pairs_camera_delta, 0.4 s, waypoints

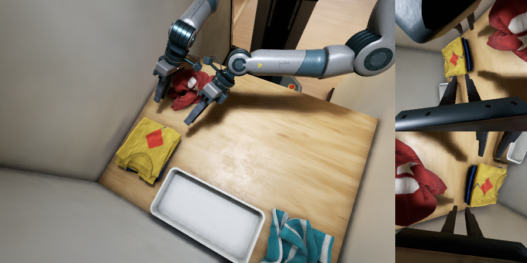R -148 -135 816, -39 63 67, -45 51 -74, 25. L -27 -42 753, -59 65 49, 38 -31 87, 24. Camera 812, -12 -32 -94

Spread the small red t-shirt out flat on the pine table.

R: position x=+15 y=-68 z=+23 rotation rx=+18.8 ry=+8.2 rz=-6.3 | L: position x=+0 y=+0 z=+0
